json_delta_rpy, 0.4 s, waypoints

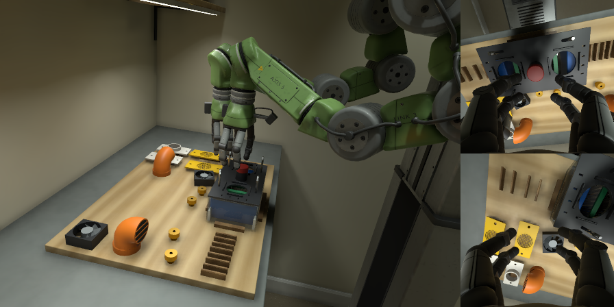R 442 -137 128, -4 -6 -100, -31 95 -5, 67, tips 18 -41 147, 18 42 147, -18 41 147, -18 -41 147. L 374 0 153, 0 0 -100, 19 98 0, 53, tips 18 36 147, 18 -33 147, -18 -32 147, -18 32 147. Base. Camera 277 735 473, 14 -91 -39, -98 -19 10

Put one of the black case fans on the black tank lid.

{"right": {"position": {"x": 32.0, "y": 50.7, "z": -42.5}, "rotation": {"roll": -3.0, "pitch": 2.0, "yaw": -0.1}, "thumb": {"thumb_x": 0.0, "thumb_y": -0.1, "thumb_z": 0.1}, "index": {"index_x": 0.0, "index_y": 0.4, "index_z": 0.0}, "middle": {"middle_x": 0.0, "middle_y": 0.4, "middle_z": 0.0}, "ring": {"ring_x": 0.0, "ring_y": -0.9, "ring_z": 0.0}}, "left": {"position": {"x": 70.7, "y": 68.5, "z": 9.5}, "rotation": {"roll": -0.1, "pitch": 0.0, "yaw": 3.0}, "grip": 0.53, "thumb": {"thumb_x": 0.0, "thumb_y": 5.6, "thumb_z": -0.1}, "index": {"index_x": 0.0, "index_y": -8.9, "index_z": -0.4}, "middle": {"middle_x": 0.0, "middle_y": -9.4, "middle_z": -0.2}, "ring": {"ring_x": 0.0, "ring_y": 9.0, "ring_z": -0.2}}, "base": {"forward": 0.1, "left": 0.0, "turn_left": 0.0}}
